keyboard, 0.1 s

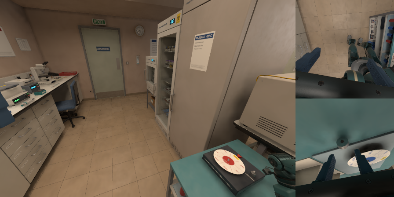R 600 594 167, 12 80 -58, 98 -1 19, 46. L -293 96 134, 0 100 0, 100 0 1, 110. Base. Camera 649, 0 41 91, 100 0 0

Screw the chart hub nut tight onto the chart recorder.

R> f9 w1
